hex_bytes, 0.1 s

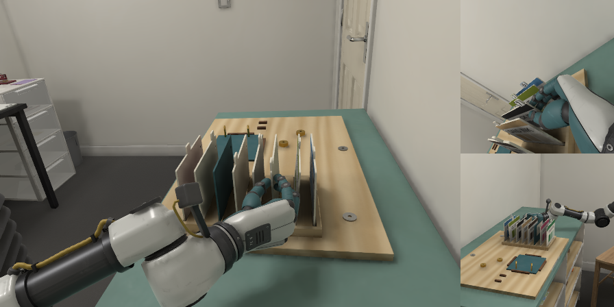R 46 290 479, 18 0 98, 98 0 -18, 3, tips 15 37 125, 24 56 126, 6 56 126, -10 40 66, -22 39 59. Base. Camera 404, -4 43 90, 100 9 0

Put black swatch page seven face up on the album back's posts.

800800800800800800FFF8008247F48017F37F48007E67F4800800800800800800800800800
